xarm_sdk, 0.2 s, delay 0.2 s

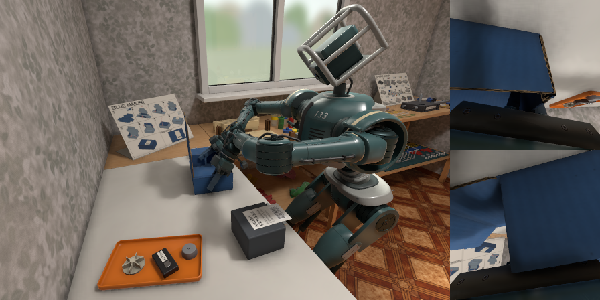R 527 -213 50, 84 8 -53, -9 100 1, 2. L 504 13 32, 57 17 -81, -7 98 16, 16. Base. Camera 536 751 495, -12 -91 -40, -99 14 -3
right.set_servo_cartesian([526.9, -212.6, 50.4, 179.3, 57.8, -175.5])
right.set_gripper_position(16)
left.set_servo_cartesian([503.7, 13.4, 31.6, 168.8, 34.8, 177.5])
left.set_gripper_position(125)
base.move(0.0, 0.0, 0.0)

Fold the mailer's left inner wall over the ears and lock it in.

right.set_servo_cartesian([526.9, -212.6, 51.7, 179.2, 57.5, -175.8])
right.set_gripper_position(106)
left.set_servo_cartesian([504.3, 14.8, 15.0, 166.9, 34.8, 177.0])
left.set_gripper_position(122)
